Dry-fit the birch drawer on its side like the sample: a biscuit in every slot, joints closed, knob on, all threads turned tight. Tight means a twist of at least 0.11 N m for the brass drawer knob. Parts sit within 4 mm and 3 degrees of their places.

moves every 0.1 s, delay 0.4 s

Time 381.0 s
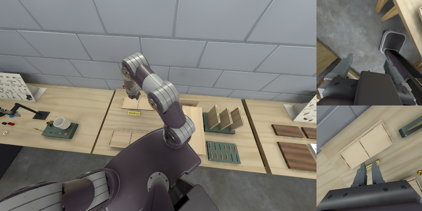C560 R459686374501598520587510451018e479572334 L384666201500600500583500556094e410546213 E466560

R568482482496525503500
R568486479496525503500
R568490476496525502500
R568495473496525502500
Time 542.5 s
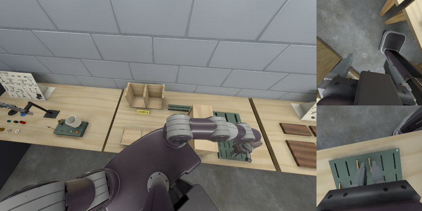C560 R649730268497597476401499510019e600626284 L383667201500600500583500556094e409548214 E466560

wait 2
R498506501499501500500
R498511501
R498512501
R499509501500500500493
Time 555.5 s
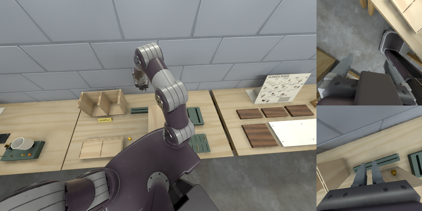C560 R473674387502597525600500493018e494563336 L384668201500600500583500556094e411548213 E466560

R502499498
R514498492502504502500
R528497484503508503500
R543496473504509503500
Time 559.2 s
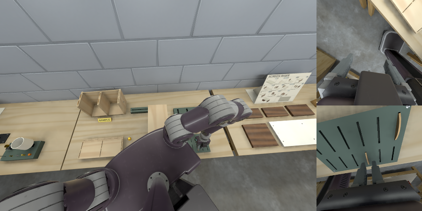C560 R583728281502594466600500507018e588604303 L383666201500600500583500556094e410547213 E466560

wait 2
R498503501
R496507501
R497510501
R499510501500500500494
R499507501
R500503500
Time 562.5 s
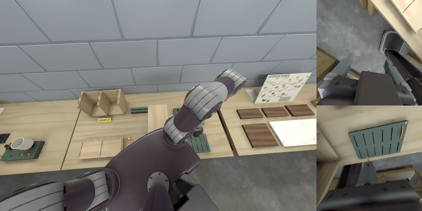C560 R561699294503594466600499507002e566575321 L384667201500600500583500556094e410547213 E466560

R479486513501505500500
R481486512501505500500
R479486512501506499500
R470485518503511497500
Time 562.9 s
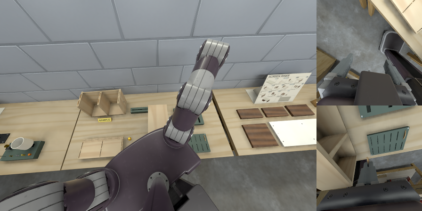C560 R544680305503594466600499506002e546556333 L384667201500600500583500556094e410547213 E466560

R461484525505518496500
R452487530506526495500
R446493535508534494500
R442497539510541493500
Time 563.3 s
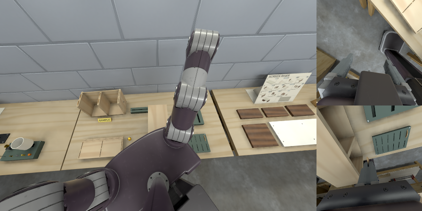C560 R535674310502595467600497499002e534549333 L384666201500600500583500556094e410547213 E466560

R441498540510544494500
R440499540510546495500
R440499540510546496500
R441499540510546498500
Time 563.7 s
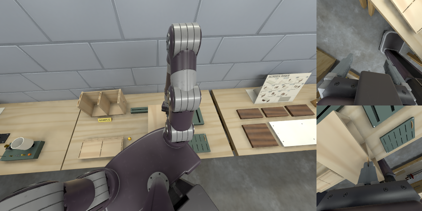C560 R517669322502597475593489464002e517543328 L384667201500600500583500556094e410547213 E466560

R440499540511547499500
R440499540510547501500
R440499540510547503500
R440499540510547504500
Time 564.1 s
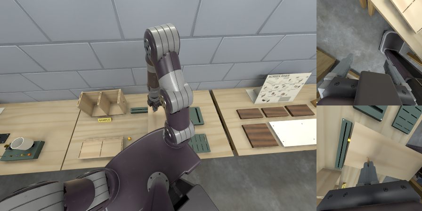C560 R493669338501599489552490415002e502545326 L384667201500600500583500556094e410547213 E466560

R440499539510546506500
R440498539510546508500
R441498540510546509500
R441498540510546510500
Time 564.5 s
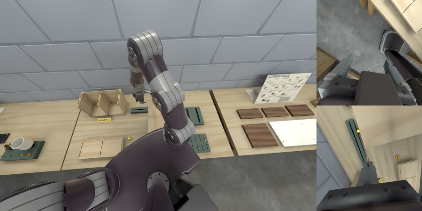C560 R469669355500600503488503401002e490550326 L384667201500600500583500556094e410547213 E466560

R441498539510545512500
R447498534509540513500
R458498528508532512500
R472503519506521508500
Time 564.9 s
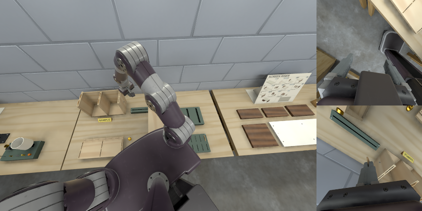C560 R444668371499598517429511430002e478559328 L384667201500600500583500556094e410547213 E466560

R486513510503511505500
R495522504
R499527501
R501523500
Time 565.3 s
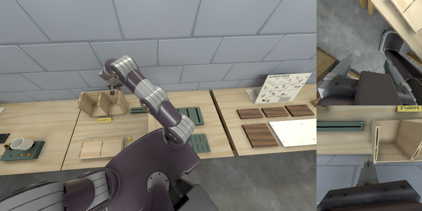C560 R423668385498595530402504481002e469573330 L384667201500600500583500556094e411547213 E466560

hold
R501502500
R501499499
hold
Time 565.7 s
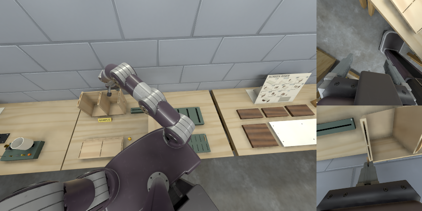C560 R419676388497594533400500490002e465582332 L384667201500600500583500556094e411547213 E466560

hold
R502499500
R503499500
R504498499
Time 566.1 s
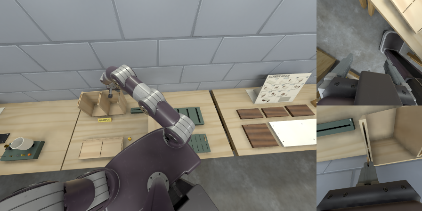C560 R419680388497594533400500490002e465584332 L384667201500600500583500556094e411547213 E466560

hold
hold
R501499500
hold
hold
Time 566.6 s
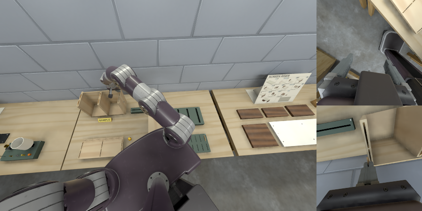C560 R420679388497594533400500490002e465584332 L384667201500600500583500556094e411547213 E466560

hold
hold
R500500499500501500500
R497503497
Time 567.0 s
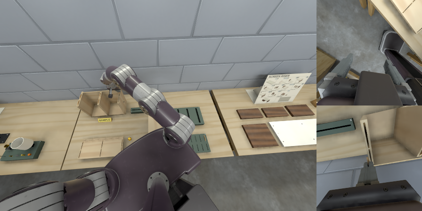C560 R420679388497594533400500490002e465584332 L384667201500600500583500556094e411547213 E466560

R495506497501502500500
R498507498
R500507499
R502509500
R502512500
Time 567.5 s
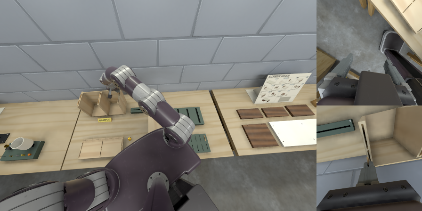C560 R418680387498594533400500491002e464585332 L384667201500600500583500556094e411547213 E466560

R501513500
R501511500
R502511500
R502512500
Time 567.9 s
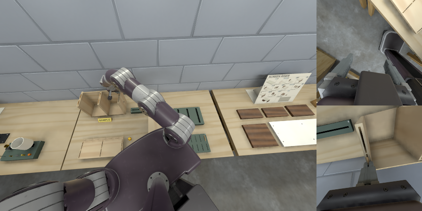C560 R418684387498594534400501492002e463588332 L384667201500600500583500556094e411547213 E466560

hold
R502513500
hold
hold
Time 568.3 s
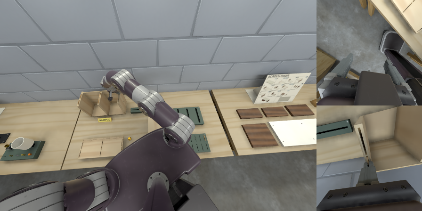C560 R417686388497594534400500492002e462590333 L384667201500600500583500556094e410547214 E466560

hold
R503508500
R503504500499500500517
R503503500
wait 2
R503500500
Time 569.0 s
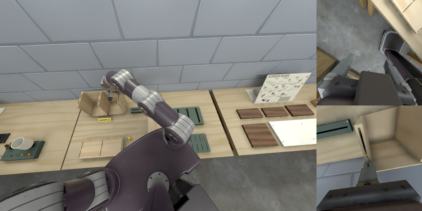C560 R417686388497594535400500492002e462590333 L384667201500600500583500556094e410547214 E466560

R504488499
R506476498499501500500
R515472493498506502500
R528479487497511504500
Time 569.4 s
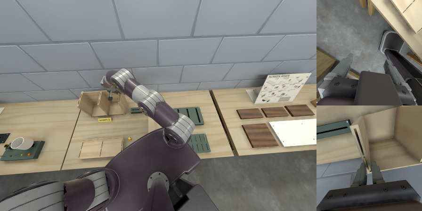C560 R417685387497594534400500492019e463589332 L384667201500600500583500556094e411547214 E466560

R544487480495519506500
R558492474493525507500
R566495470492529507500
R570495467492531507500
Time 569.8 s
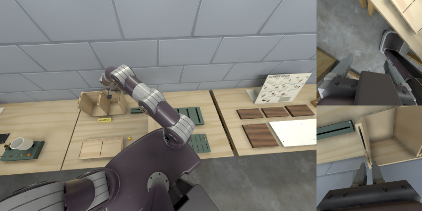C560 R422677385497595532400498498019e467578330 L384667201500600500583500556094e411547213 E466560

R570495467492531506500
R570495467492532505500
R571496467491532505500
R571496466491532504500
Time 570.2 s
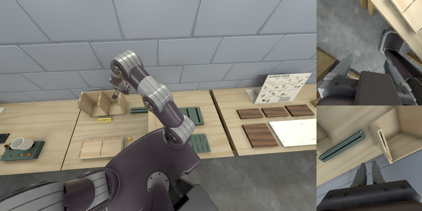C560 R441674376497597526405490528019e475565329 L384667201500600500583500556094e411547213 E466560

R570496467492532503500
R570497467492532502500
R569500468492532501500
R568504468492532500500
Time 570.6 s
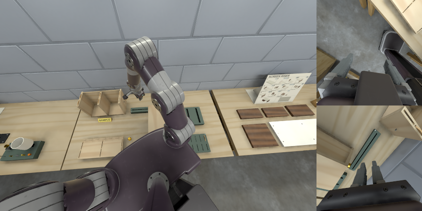C560 R469672363498599516427487568019e490553327 L384667201500600500583500556094e410547213 E466560

R566510469492532500500
R565516470492533500500
R565523471492533499500
R564528470493532499500
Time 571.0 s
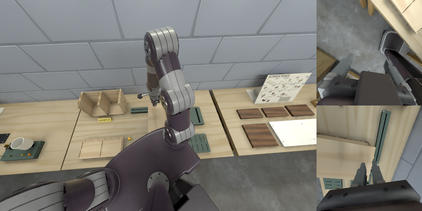C560 R497671349498600507465493594019e505546327 L384667201500600500583500556094e410547213 E466560

R561533469493532498500
R559534469493532496500
R560534470493532494500
R562533470493532493500
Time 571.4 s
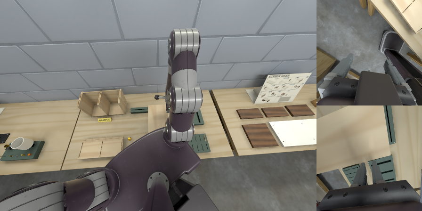C560 R524677337500600496511504599019e524549331 L384667201500600500583500556094e410547213 E466560

R562533470493531492500
R562532469493531491500
R563531470493531491500
R563531471493531491500
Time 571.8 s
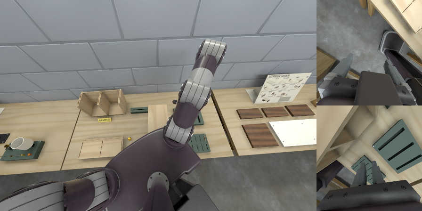C560 R552692323499599485559513580019e561567338 L384666201500600500583500556094e410547213 E466560

R561530472493530490500
R558530474493528490500
R546531480495521491500
R531533487496514494500
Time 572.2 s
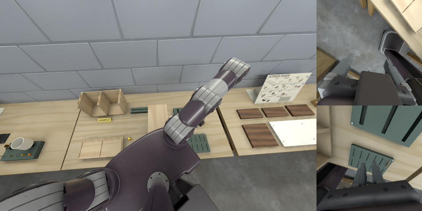C560 R574704312500597477586512550019e580578331 L383666201500600500583500556094e410547213 E466560

R517532494498508496500
R507529499
R502518501
hold
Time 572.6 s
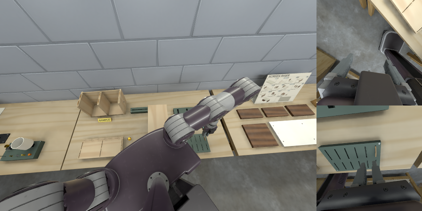C560 R596717301500595468599504513019e593592319 L383666201500600500583500556094e409547213 E466560

R500500501
hold
hold
hold
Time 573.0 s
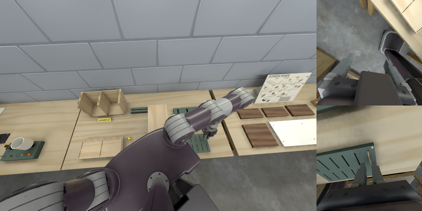C560 R600728299500594466600502506019e595604318 L383666201500600500583500556094e409547213 E466560

hold
R498500501
hold
hold
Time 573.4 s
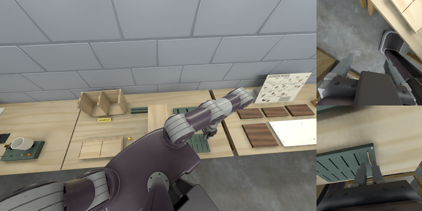C560 R600728299501594466600501506019e595604318 L383666201500600500583500556094e409547213 E466560

hold
R501498501504500494500
R502496502508501490500
R501495503511502488500
R500495503512502488500
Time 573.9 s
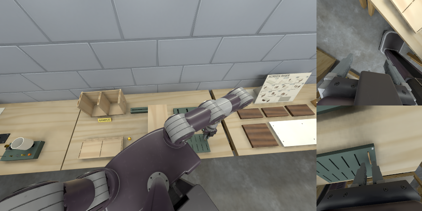C560 R600729300501594466600501506019e595604318 L383666201500600500583500556094e409547213 E466560

R500496505514503490500
R500496506515505493500
R500495506515506496500
R499495505515506499500
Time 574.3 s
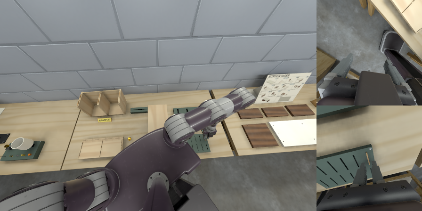C560 R601727300512596475599489505019e596602316 L383666201500600500583500556094e409547213 E466560

R497494505511505504500
R496493504506504510500
R494491503501501515500
R492490501497499520500
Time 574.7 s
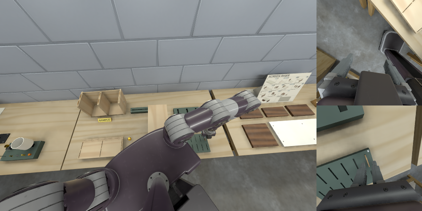C560 R601726302522597493597478495019e597600310 L383666201500600500583500556094e410547213 E466560

R492489501494499521500
R492489501493498521500
R493488500490494513500
R495487498486489503500
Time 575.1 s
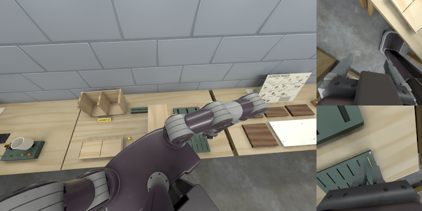C560 R599723304509600503599491488019e598596305 L383666201500600500583500556094e409547214 E466560

R502491493483488494500
R508498490483489489500
R511507491487491488500
R508516495492495492500
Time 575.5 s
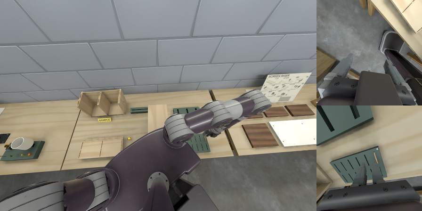C560 R596719304483598492598516492019e597592307 L383666201500600500583500556094e409547213 E466560

R503523498496498496500
R500527500
R499522501
R499511501
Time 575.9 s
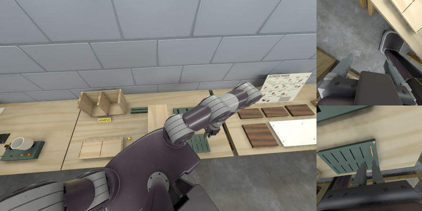C560 R599718300497595469600504505019e592593315 L383666201500600500583500556094e410547213 E466560

hold
R500499500
hold
hold
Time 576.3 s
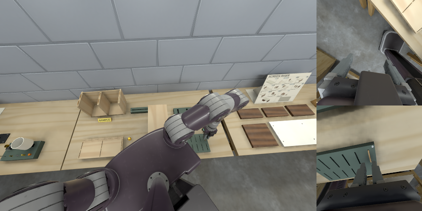C560 R600728300501594466600501506019e589604316 L383666201500600500583500556094e409547213 E466560

hold
R501504501
R503508502501499499500
R503510502e496511498 Le499500500
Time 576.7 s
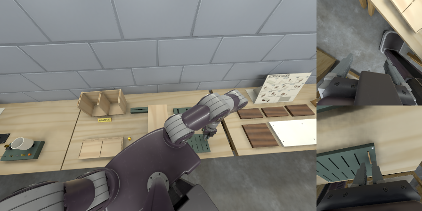C560 R600729300501594466600501506019e589605316 L383666201500600500583500556094e410547213 E466560

R501510501500499500493e496511498
R499507501e497508499 Le501501501
R499503501500500500500e498504499
hold
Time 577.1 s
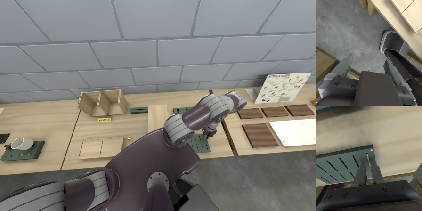C560 R601731300502594467600501507019e589607315 L383666201500600500583500556094e409547213 E466560

hold
hold
R500499500500500500488
hold
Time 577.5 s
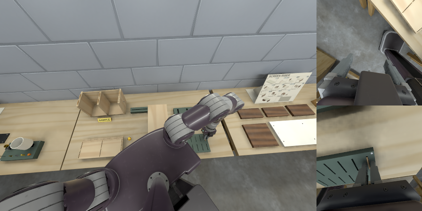C560 R601733300502594466600501507012e588609315 L383666201500600500583500556094e410546213 E466560

hold
hold
hold
hold
R499494500
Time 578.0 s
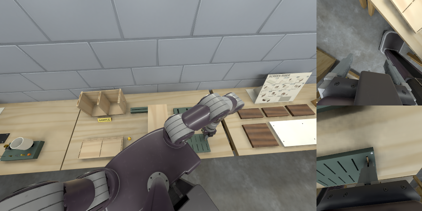C560 R601733300502594467600501507002e588609315 L383666201500600500583500556094e410546213 E466560

R499486500
R497476501500499500500e492478498
R493467504501497501500e487470498 Le499499499
R483460512502490504500
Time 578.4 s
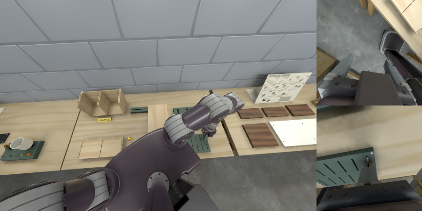C560 R601732300502594467600501507002e588609315 L383666201500600500583500556094e410546213 E466560

R471458520503482507500
R462455528504475509500
R456453532505472510500
R454452534506471509500
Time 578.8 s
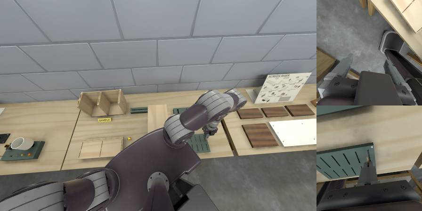C560 R598720303503595469599502514002e583597315 L383667201500600500583500556094e409547213 E466560

R454452533506471509500
R454453533506470509500
R454454532506470508500
R453456532506470507500
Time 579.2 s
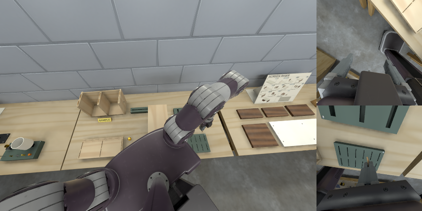C560 R585703313503597475588509546002e574581320 L383666201500600500583500556094e410547213 E466560

R451460530506470507500
R446467528506470506500
R442475526506470505500
R438483523507469504500
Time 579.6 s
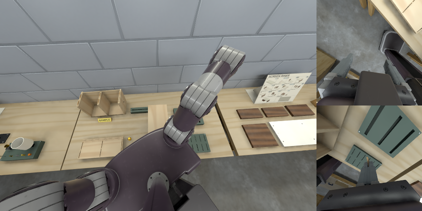C560 R567683328503599484560511579002e558560326 L384667201500600500583500556094e410547213 E466560

R434490521507469504500
R431496519506469503500
R429499518506469502500
R428500518507469502500
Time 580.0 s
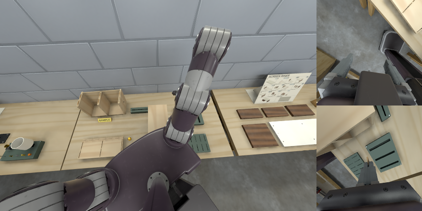C560 R545670340502600493521506598002e540546327 L384667201500600500583500556094e410547213 E466560

R427499518507469501500
R427499517507469500500
R427500517507470499500
R427501516507470498500
